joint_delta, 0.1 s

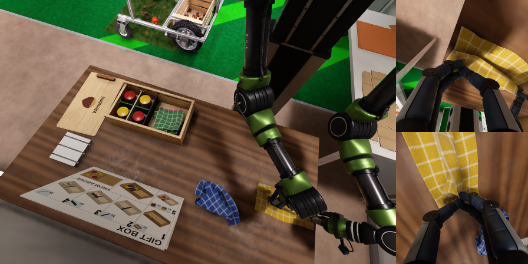R joints -42 23 68 24 -109 51, 442 136 61, 18 0 -98, 98 -10 18, 0, tips 0 -4 145, 12 3 147, -12 3 146. L joints 23 7 87 38 -106 103, 443 312 61, -28 -5 -96, 39 -92 -7, 0, tips 0 1 145, 12 -5 146, -12 -3 147. Torso joints 718. Base. Camera 618 -184 813, -41 -8 -91, -35 94 7

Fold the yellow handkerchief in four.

R515548401492505441500t500519489i500485492m500485492 L487553403492493483500t500484491i500512494m500513494 B500500500
